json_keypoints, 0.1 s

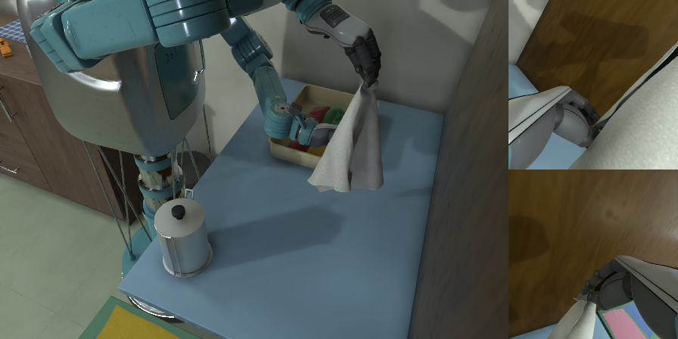R 555 -139 1222, 51 -3 -86, 54 -77 35, 0, tips 12 47 122, 26 47 123, 3 55 126. L 589 -119 1004, 64 -75 -17, -76 -65 -2, 11, tips 16 -36 123, 21 -60 124, 4 -64 124. Base. Camera 519 -775 1582, -19 69 -70, 97 26 0
{"right": {"points": [493.9, -134.9, 1325.1, 549.5, -130.9, 1218.4, 560.3, -146.2, 1225.3], "thumb": [12.4, 46.7, 121.7], "index": [25.9, 46.8, 123.3], "middle": [3.1, 54.8, 125.7]}, "left": {"points": [512.6, -29.7, 1024.1, 577.7, -129.6, 1003.4, 601.3, -109.4, 1003.9], "thumb": [15.7, -35.5, 122.7], "index": [20.7, -59.6, 123.9], "middle": [3.9, -63.5, 124.4]}, "base": [0.0, 0.0, 0.000]}

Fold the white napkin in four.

{"right": {"points": [493.9, -134.9, 1325.1, 549.5, -130.9, 1218.4, 560.3, -146.3, 1225.3], "thumb": [18.7, 65.7, 112.0], "index": [20.1, 37.2, 118.2], "middle": [4.3, 43.7, 120.2]}, "left": {"points": [511.8, -30.5, 1024.3, 576.9, -130.3, 1003.6, 600.5, -110.2, 1004.1], "thumb": [14.7, -33.4, 124.1], "index": [21.1, -59.7, 125.3], "middle": [3.9, -60.1, 125.6]}}
